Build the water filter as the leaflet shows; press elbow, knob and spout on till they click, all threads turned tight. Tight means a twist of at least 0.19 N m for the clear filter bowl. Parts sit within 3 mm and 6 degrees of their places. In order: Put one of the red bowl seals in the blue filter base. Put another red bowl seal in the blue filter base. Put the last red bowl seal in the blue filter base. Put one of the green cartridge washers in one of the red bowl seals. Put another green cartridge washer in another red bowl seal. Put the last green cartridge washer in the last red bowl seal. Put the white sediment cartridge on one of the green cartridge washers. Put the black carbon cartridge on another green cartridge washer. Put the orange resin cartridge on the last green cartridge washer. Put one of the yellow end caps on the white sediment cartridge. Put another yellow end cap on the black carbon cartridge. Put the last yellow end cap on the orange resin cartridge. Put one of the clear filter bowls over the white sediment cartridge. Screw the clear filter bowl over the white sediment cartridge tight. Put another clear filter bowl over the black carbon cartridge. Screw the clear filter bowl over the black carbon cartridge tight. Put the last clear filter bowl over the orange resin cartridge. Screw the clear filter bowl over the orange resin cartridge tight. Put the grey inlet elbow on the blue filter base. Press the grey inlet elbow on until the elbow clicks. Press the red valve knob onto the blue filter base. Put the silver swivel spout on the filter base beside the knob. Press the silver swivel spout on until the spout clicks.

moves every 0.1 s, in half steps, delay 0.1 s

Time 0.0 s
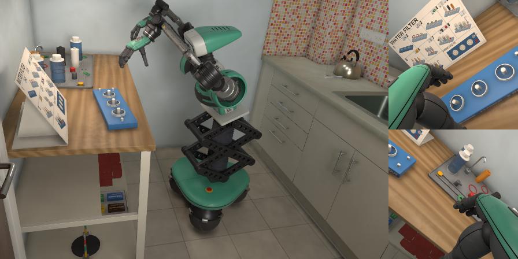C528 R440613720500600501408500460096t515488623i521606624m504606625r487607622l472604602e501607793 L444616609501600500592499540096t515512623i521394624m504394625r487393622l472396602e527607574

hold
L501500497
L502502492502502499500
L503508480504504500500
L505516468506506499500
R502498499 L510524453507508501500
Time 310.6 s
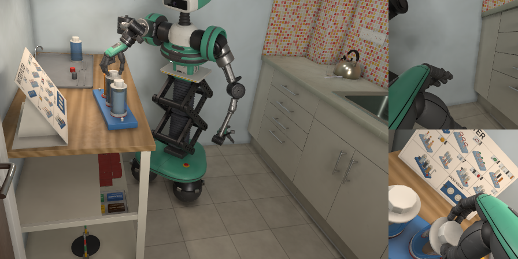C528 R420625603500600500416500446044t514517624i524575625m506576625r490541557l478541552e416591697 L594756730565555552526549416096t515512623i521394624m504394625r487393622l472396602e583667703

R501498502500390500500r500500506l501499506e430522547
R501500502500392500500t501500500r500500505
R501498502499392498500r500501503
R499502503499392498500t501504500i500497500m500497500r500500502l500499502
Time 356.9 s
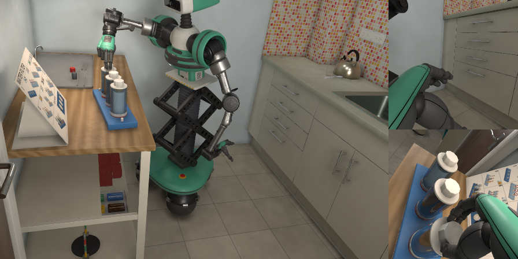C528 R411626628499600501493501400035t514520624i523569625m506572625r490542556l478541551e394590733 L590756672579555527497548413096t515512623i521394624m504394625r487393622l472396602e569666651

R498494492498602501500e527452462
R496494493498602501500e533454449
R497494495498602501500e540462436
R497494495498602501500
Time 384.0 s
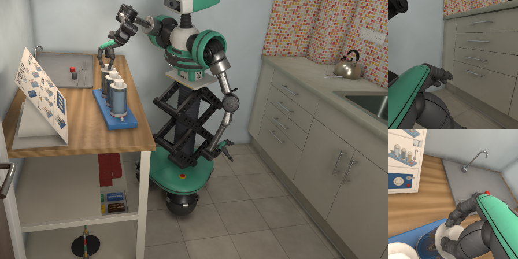C528 R408625625498600497410500543023t518528624i523561625m507571625r490543556l478542551e419578699 L590756672579555527497549413096t515512623i521394624m504394625r487393622l472396602e569667651

R501498502500500500500l500500501
hold
Rr500500501
Rt500503500m499494498
hold
R501498502500500500500
hold
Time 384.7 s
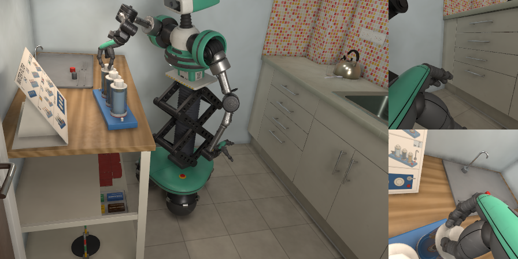C528 R407625625498600496410500543022t518528624i523560624m507570625r490543557l478542552e419578699 L590756672579555527497548413096t515512623i521394624m504394625r487393622l472396602e569667651

Rt500503499i500499500m499493498
hold
Rm500494498
Rt500501500m500498499
Rt500499500i500501500m500501500
Ri500502500m500502500
Rt500498500i500503500m500502500
Rt500497500i500504500m500502500
Rt500495500i500505500m500503499
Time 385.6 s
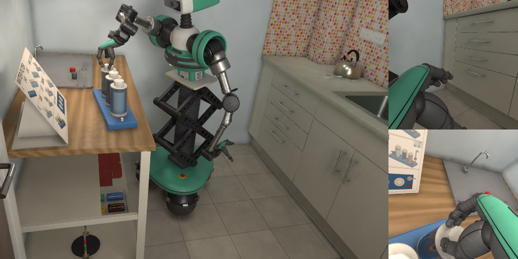C528 R407625625498600496409500542024t518527624i523560624m507571625r490543557l478542552e419578699 L590756672579555527497548413096t515512623i521394624m504394625r487393622l472396602e569667651

Rt498490501i500514501m500510500r500500503l501498503
Rt498488500i500517501m500511500r500498506l500499503
Rt498490500m500507500r500499504l501498505
Rt498495500i500507500m500501500l500500503
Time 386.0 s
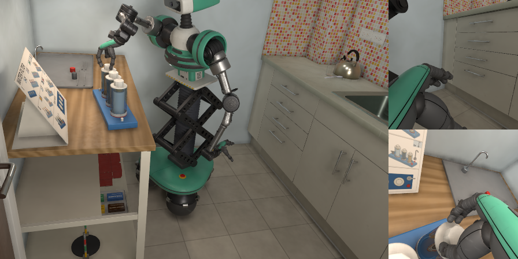C528 R407625625498600496409500542044t517518624i523574625m507580625r490542560l478540554e419578699 L590756672579555527497548413096t515512623i521394624m504394625r487393622l472396602e569667651

Rr500498503l500500503
Rr500498504l500500502
R506500506503494498500i500501500
R512502514505478497500r500500502e488480520
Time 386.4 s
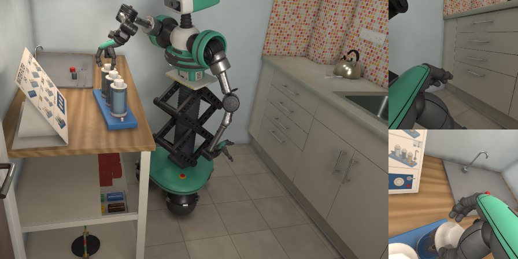C528 R407625625498600496409500543053t515513624i523580625m507581625r490540564l478540558e419578699 L590756672579555527497548413096t515512623i521394624m504394625r487393622l472396602e569667651

R513504515504466500500l501500501e483472530
R509502516504460500500e478474535
R507502512503460498500e476484534
R504500511503460498500l500499501
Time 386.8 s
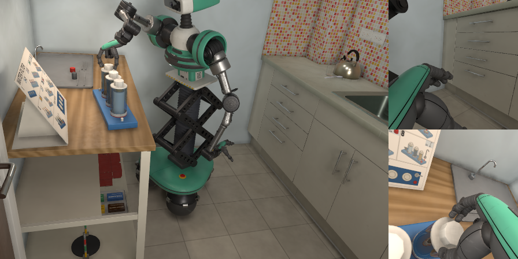C528 R410626627499600499403500524053t515513624i523581625m507581625r490540566l479540559e416574704 L590756673579555527497548413096t515512623i521394624m504394625r487393622l472396602e569667651

R504502507502440499500
R502500503502410499500
R499498503500388500500
R499498503500384500500
